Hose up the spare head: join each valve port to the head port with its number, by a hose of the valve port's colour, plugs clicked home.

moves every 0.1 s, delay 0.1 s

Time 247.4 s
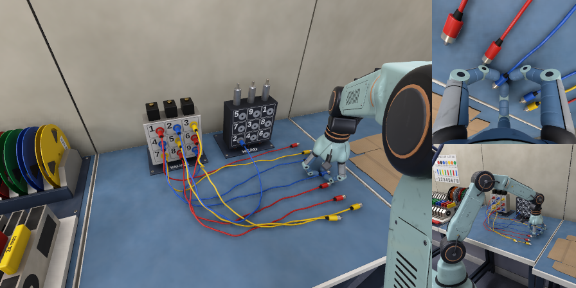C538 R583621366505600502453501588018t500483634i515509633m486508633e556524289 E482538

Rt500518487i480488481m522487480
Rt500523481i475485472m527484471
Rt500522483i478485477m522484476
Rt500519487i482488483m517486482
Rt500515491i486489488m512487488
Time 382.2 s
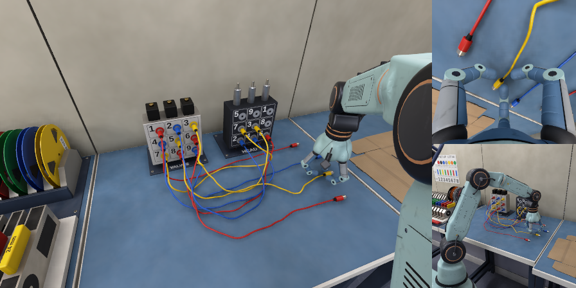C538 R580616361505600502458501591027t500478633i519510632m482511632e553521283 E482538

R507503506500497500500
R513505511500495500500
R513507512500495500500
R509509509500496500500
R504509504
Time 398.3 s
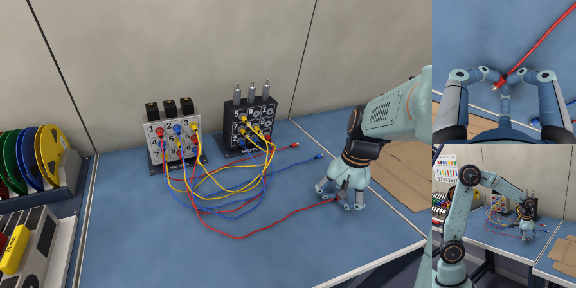C538 R584622343505600501460501591008t500485631i509507629m494508629e552516273 E482538

Rt500517489i484489486m514487486
Rt500516491i485489488m512487488
Rt500516490i485489487m513487487
hold
hold
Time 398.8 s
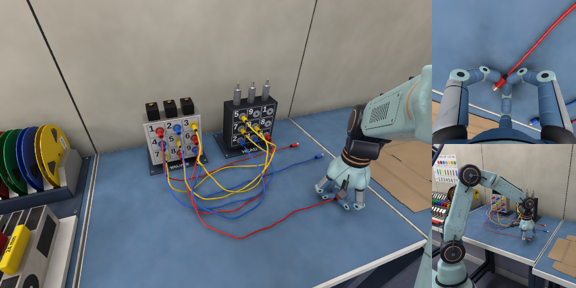C538 R584621343505600501460501591008t500486631i509508629m496509629e552516273 E482538

R500489500t500515490i486489488m511487488
R499477502501498500500t500513493i489491492m508489492
R493471507503490499500t500511494i491493494m506490494
R487470513504482497500t500510495i493494495m504491495
R483473518505477497500t500509495i494494496m504492496
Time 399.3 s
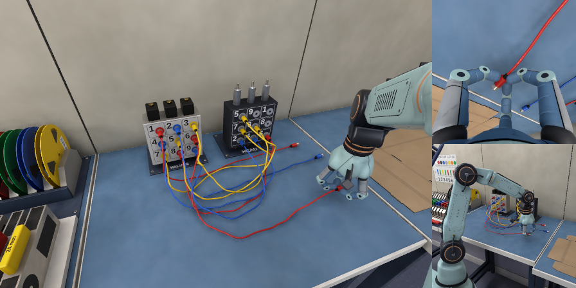C538 R581610347507600506447499585008t500485633i509507630m496508630e549514268 E482538

R480476520506474497500t500509495i495495496m503492496
R480478520507474497500
R481479520507474496500t500510494i494494495m504492495
R481483520507473496500i493494495m505492495
R481485521507473497500
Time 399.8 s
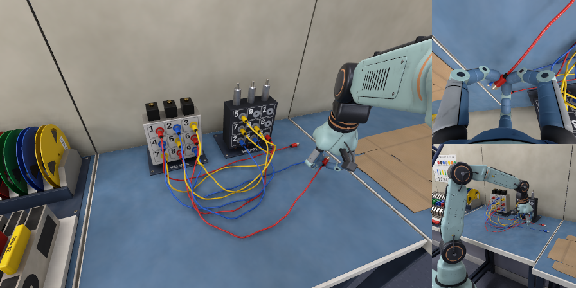C538 R572599357508598520415496552009t500484633i509507630m495508630e547513264 E482538

R481488520507474497500
R481490521507473497500
R481493520507474497500i494495496m504492496
R481497520507474497500
R481499520507473496500t500508496i497496498m501494498
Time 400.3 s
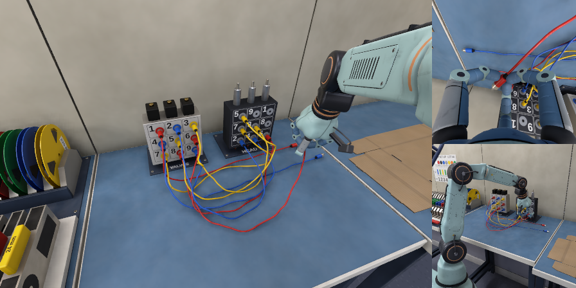C538 R561593369500594534400499504009t500484633i509507631m495508630e547513264 E482538

R482501521507473496500i496495497m502493497
R481503523507474497500i496496497
R481505524506476497500t500509495i495495497
R483509525505481498500i496496497m502494497
R486513525503488499500i495495496m503493496
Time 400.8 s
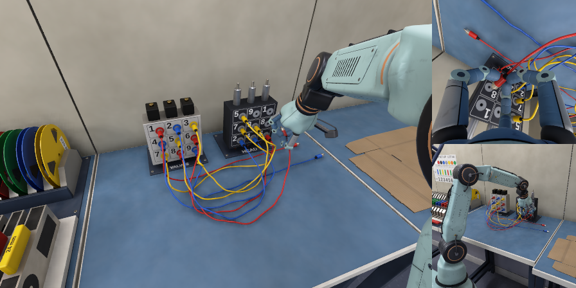C538 R550594382489590542410509457009t500484634i509507631m495508631e547515270 E482538

R491513520502494500500t500510494m504493495
R495509513m503493496
R498505507t500508495i496496497m502494497
R499503504i497496497
hold
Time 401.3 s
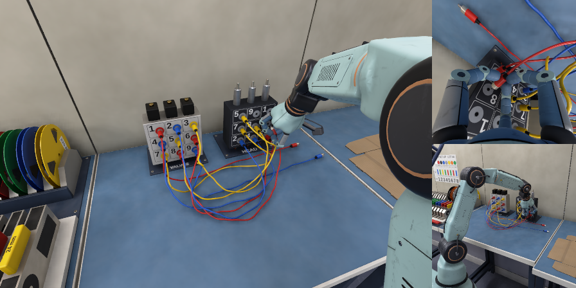C538 R546600390485589543414510451009t500484634i509508631m494508631e548519279 E482538

hold
hold
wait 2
R500500505501497498500
R500500509503494497500
R499500509502495498500
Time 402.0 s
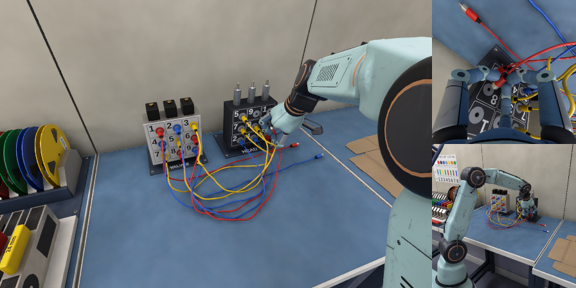C538 R546600391486589544415511449009t500484634i509508631m494508631e548519280 E482538

R498500506
R498500504
R498500504
R499498503502501501500
R499496502503502502500t500509495i495495497m503493497
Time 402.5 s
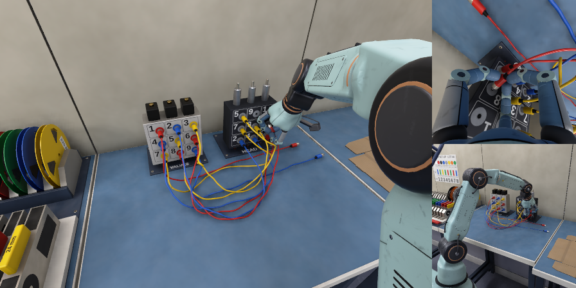C538 R546600394485588545417514446010t500484634i510508631m495508631e548520283 E482538

R498495501504502503500i494494496m504492496
R498495501505503504500t500510494i493494495
R498495500506503505500m504492495
R498495500506503505500
R498494501506504504500
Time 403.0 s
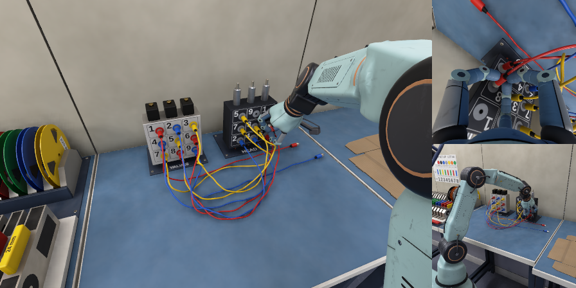C538 R545599394482584552414512450009t500484634i510508631m496508631e548519279 E482538

R498494501507504504500
R498495501507504505500
R498495501507504505500
hold
R499497502502501501500
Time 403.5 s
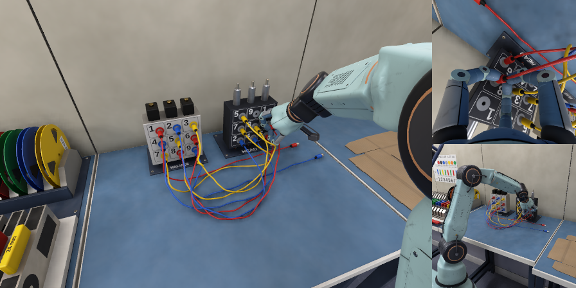C538 R545596394480575562410510458009t500484634i509508630m496509631e547516274 E482538

hold
hold
hold
R499499502t500513492i491493495m506490493
R498499502t500519485i483488486m514485483
R497499502t500525479i477484477m521482473
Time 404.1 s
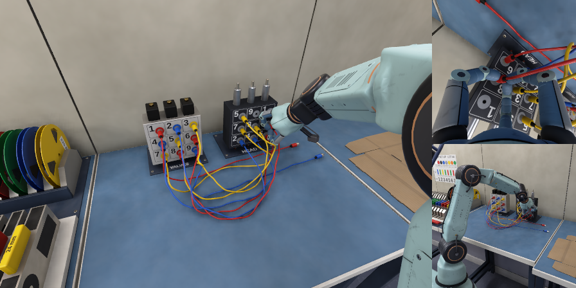C538 R545596394480574564409510459009t500484634i509507630m496509631e547516274 E482538

R496498502t500526478i477484476m521482472
Rm521482473
Ri476486476m519482475
hold
hold
R496500502
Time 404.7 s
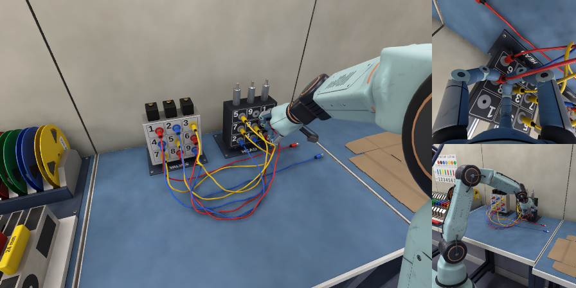C538 R544596394480574564409510460008t500484635i509506630m497508630e547516274 E482538

R496500502501499501500
R495500505
R494500508t500527477i476485475m520482473
R493499511
R492498513
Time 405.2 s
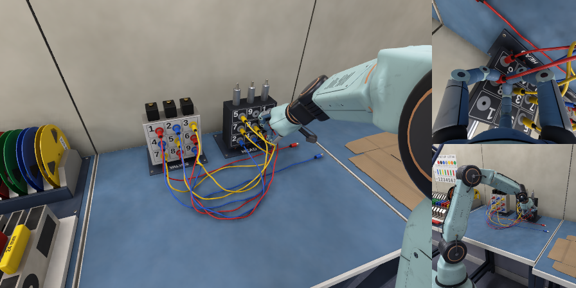C538 R544597395479574564409509460008t500484634i509506630m498508630e547517275 E482538

R493499511
R493499512
hold
hold
hold
R494499506
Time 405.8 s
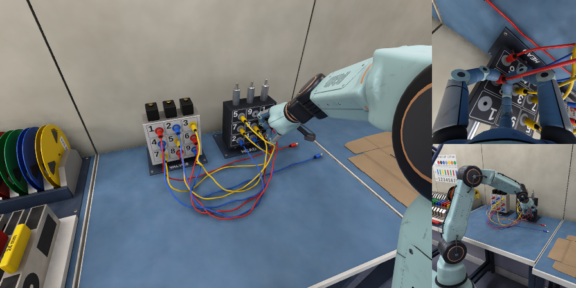C538 R543596396479574564409509460008t500484634i510506629m498508630e547517277 E482538

R496499501
R497500499
R497500498
hold
hold
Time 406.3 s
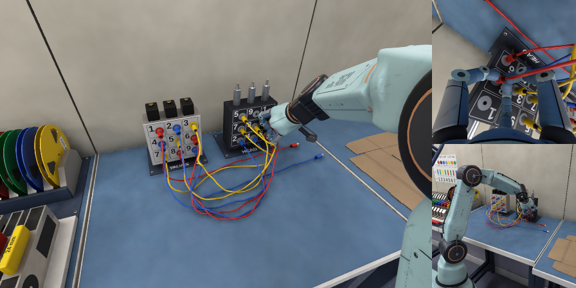C538 R544596395479574564409509460007t500484635i509506630m497508630e547517274 E482538

Rt500526478i476486476m520483474
Rt500520484i482489484m513486483
R497499499t500506493i496498497m498495496
Rt500496497i508504502m486502501
Rt500495498i510506503m486505502
Rt500496499i512506504m485505503
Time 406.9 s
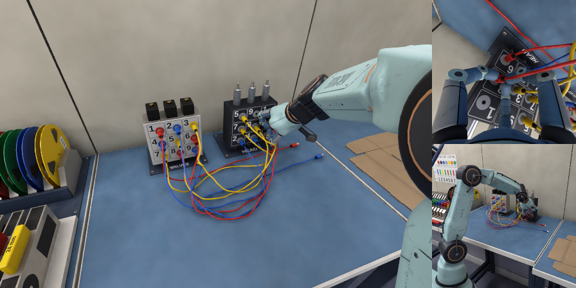C538 R543596395479574564409509459017t500480633i513508631m490508630e547517274 E482538

Rt500498499i507503502m489504503
Ri502501500m489502503
Rt500501500i499500500m490501504
Rm489501504
R499499501m489501504
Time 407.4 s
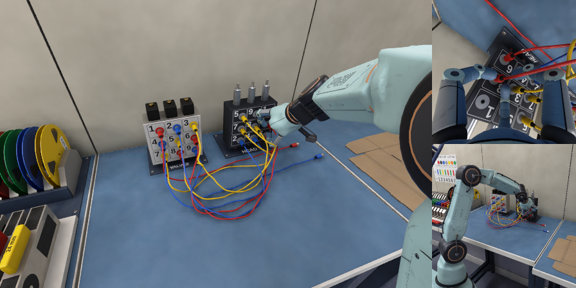C538 R543596394478573564409509459026t500478632i519511632m485511631e547516274 E482538

R500498500499501499500m488501504
R501496497498501499500
R504490490496501499500m489501504
R508486483493503499500m492500503
R516489482489511501500m502500500
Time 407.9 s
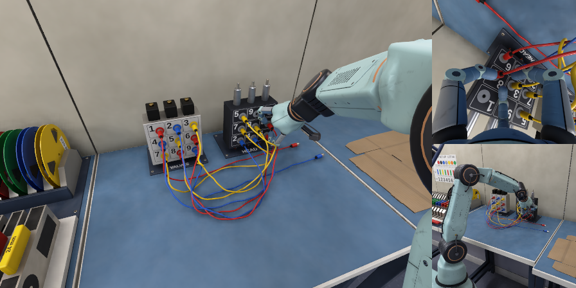C538 R545593391480576562409509459031t500479633i518511633m474512635e547515272 E482538

R523494486487520502500m507499498
R526500492487524503500
R526503497487526504500m505499498
R526506499487526504500
R526509499488527504500
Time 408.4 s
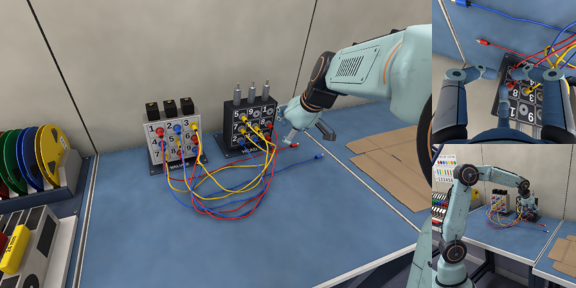C538 R559592385498589545400496502027t500479633i518511633m481511633e548516273 E482538

R525510499488527504500
R525511499488526504500
R525515499488526504500
R525517499489526504500
R525518499489526504500
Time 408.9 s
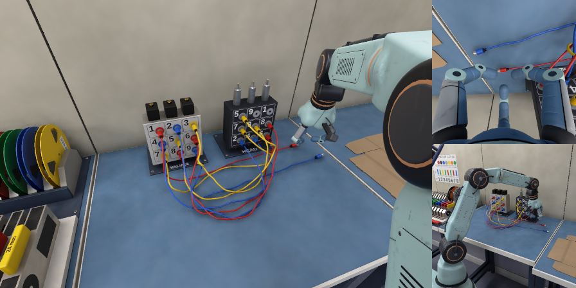C538 R574600383507597523414494551027t500479633i518511633m481511633e552522285 E482538

R525520499488526505500
R524524499489524504500
R521527499491520503500
R512525499495512502500
R504521500498504501500
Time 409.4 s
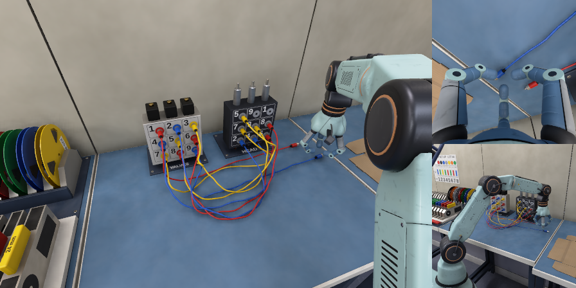C538 R585612382505600503440500580027t500479633i518511633m481511633e558531297 E482538

R499511500
R499504500
hold
hold
hold
R503503507500501500500
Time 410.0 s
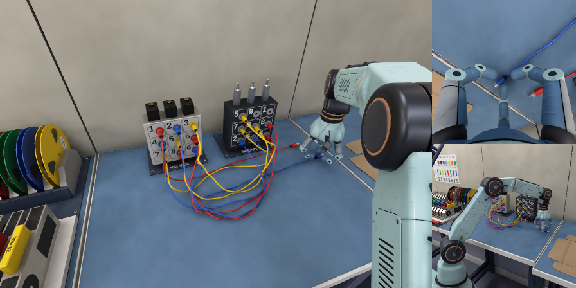C538 R585616382504600502441501580027t500479633i518511633m481511633e559532299 E482538

R506506513500502500500
R505508511
R503509506
R501509503
R500508501
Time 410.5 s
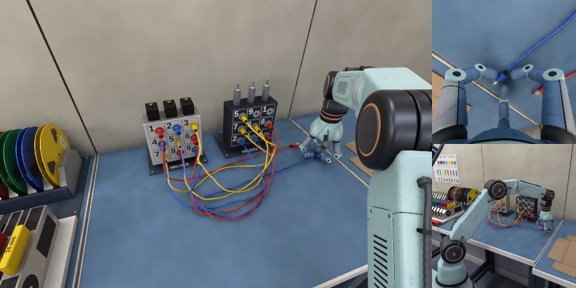C538 R587619386504600502442501582027t500479633i518511633m481511633e561537304 E482538

hold
hold
hold
Rt500504500i497497501m505498500
hold
Rt500504500
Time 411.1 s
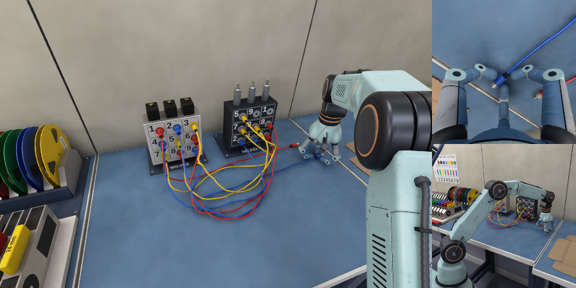C538 R587621387504600502442501581024t500481633i517510632m483510633e561537304 E482538

Rt500504500i496497500m504497500
Rt500499500i496497500m504497500
Rt500499500i500499500m500499500
Rt500509494i489493492m512493491
Rt500518487i479488481m521488480
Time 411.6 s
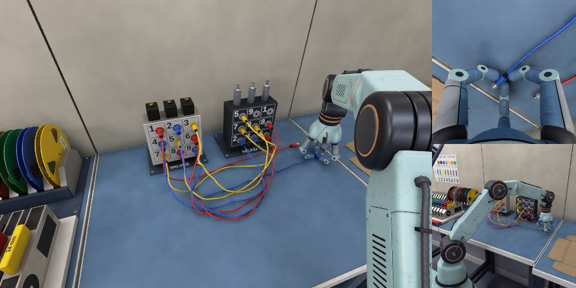C538 R587621387504600502442501581017t500482633i514508632m487508633e561537304 E482538

Rt500523482i474485473m526484471
Rt500522483i478486477m522484476
R500500500t500519488i482487483m516486483
Rt500515491i485489487m512487487
Rt500516491
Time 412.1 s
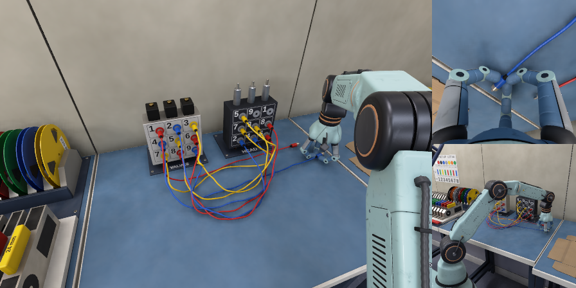C538 R587621387504600502442501581008t500485631i508507629m496508629e561537304 E482538

Rt500516490i484488486m513486486
hold
R500494500t500514492i487490490m510488490
R500482500t500512493i490492492m507490492
R495471499502496499500t500510495i492493494m505491494
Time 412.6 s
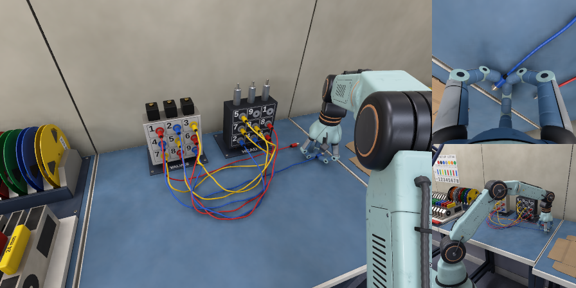C538 R587621386504600502442501581008t500485632i508507630m496508630e561537304 E482538

R486465497503489498500i493494495m504492495
R478461495505482497500t500509496i494494496m503492496
R473460494507476497500i495495496
R470461493507474497500t500508496m502493497
R469463493507474497500t500509495m503493496
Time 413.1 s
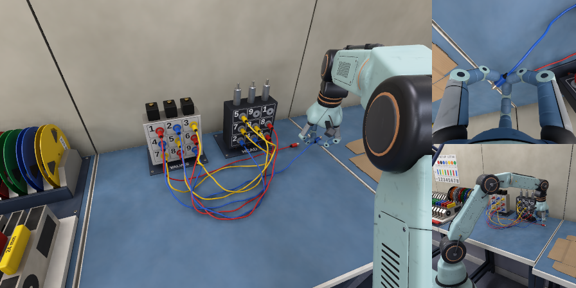C538 R578601385507599512423498564009t500484633i509507631m495508631e555527293 E482538

R469467494507473497500t500510494i494494495m504492495
R470473493507473497500i493494495
R469479494508473497500
R469484494508473497500
R470490494507473497500
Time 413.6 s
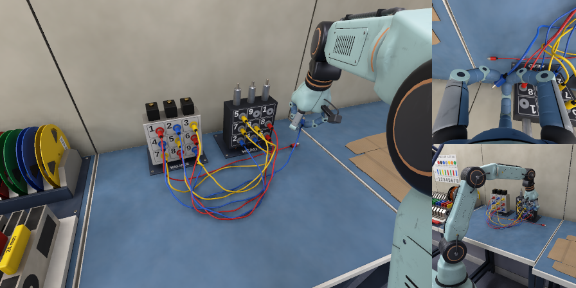C538 R559583382502595530401499512009t500484634i508507631m495508631e548517275 E482538

R470495494507473497500
R470500495508474497500
R469502496508474497500
R472506501506477498500
R476512510505482498500
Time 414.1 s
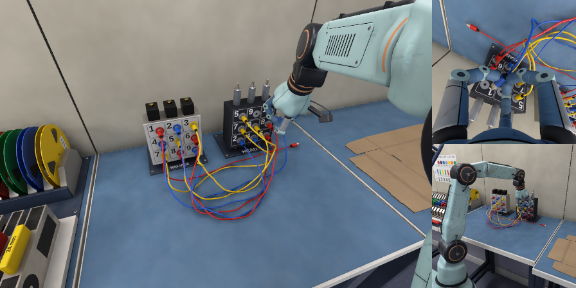C538 R543582380492591541406507467009t500484634i508507631m495508631e546514268 E482538

R483515515503489499500t500509495i495495496m503493496
R490512514t500508496i497496498m501494498
R496508510
R499504506
Ri496495497m502494497
